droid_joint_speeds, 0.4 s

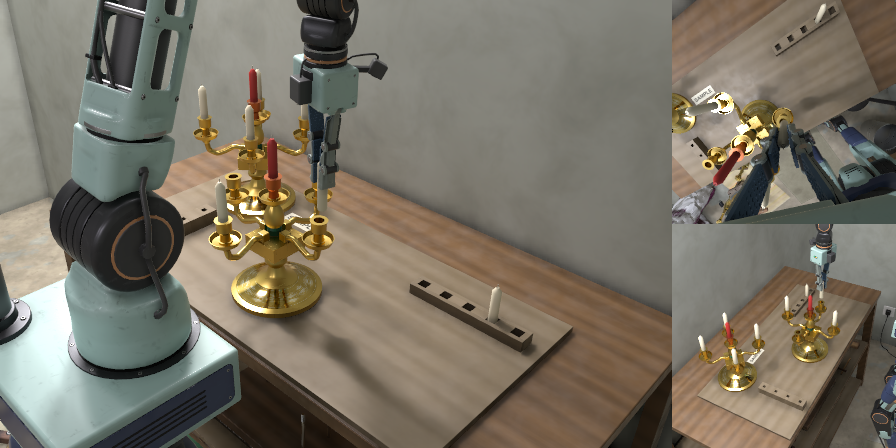R joints 2 14 17 113 -3 54 32, 437 102 1102, 0 2 -100, -27 -96 -2, 15. Torso joints 442. Base. Camera -275 -616 1613, 62 60 -51, 70 -71 1

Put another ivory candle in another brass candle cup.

[-0.02, 0.02, 0.01, 0.05, -0.01, -0.07, 0.00, 0.95, 0.000, 0.000, 0.000, 0.000]
